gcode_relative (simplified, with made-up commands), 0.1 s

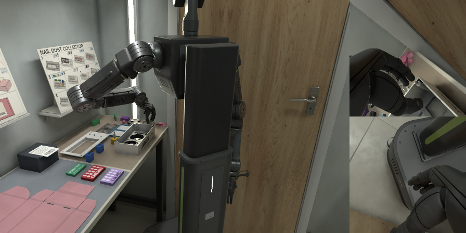R 0 -291 474, 28 -49 -82, -41 71 -57, 81, tips 13 -10 103, 18 89 104, 3 90 105, -11 90 102, -24 88 86. L 338 60 862, 6 0 -100, -55 84 -3, 28, tips 13 -19 105, 19 -59 105, 6 -59 106, -9 -34 56, -18 -33 50. Base. Camera -882 587 1400, 81 -46 -36, -48 -88 2

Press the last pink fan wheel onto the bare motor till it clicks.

T2 G91 G1 X6.2 Y-6.8 Z-1.4 A0.0 B0.1 C1.0 S27.2
